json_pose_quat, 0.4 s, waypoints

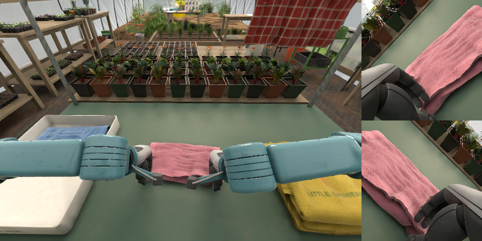R 431 -97 37, -9 0 -100, 99 -8 -9, 23, tips 15 28 124, 21 65 125, 4 66 125. L 450 104 37, -8 0 -100, -99 7 8, 22, tips 15 -28 124, 21 -65 126, 4 -65 125. Base. Head 0 40. Camera 205 0 452, 77 0 -64, 0 -100 0
{"right": {"position": [0.431, -0.097, 0.037], "rotation": [0.030, -0.733, -0.679, 0.031], "gripper": 0.023, "thumb": [0.015, 0.028, 0.124], "index": [0.021, 0.065, 0.125], "middle": [0.004, 0.066, 0.125]}, "left": {"position": [0.450, 0.104, 0.037], "rotation": [0.027, 0.681, -0.731, -0.028], "gripper": 0.022, "thumb": [0.015, -0.028, 0.124], "index": [0.021, -0.065, 0.126], "middle": [0.004, -0.065, 0.125]}, "base": [0.000, 0.000, 0.000], "head": [0.000, 0.699]}

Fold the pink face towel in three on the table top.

{"right": {"position": [0.418, -0.096, 0.039], "thumb": [0.015, 0.027, 0.124], "index": [0.021, 0.067, 0.125], "middle": [0.004, 0.065, 0.125]}, "left": {"position": [0.437, 0.105, 0.039], "rotation": [0.027, 0.682, -0.730, -0.028], "gripper": 0.023, "index": [0.021, -0.066, 0.125], "middle": [0.004, -0.066, 0.125]}}
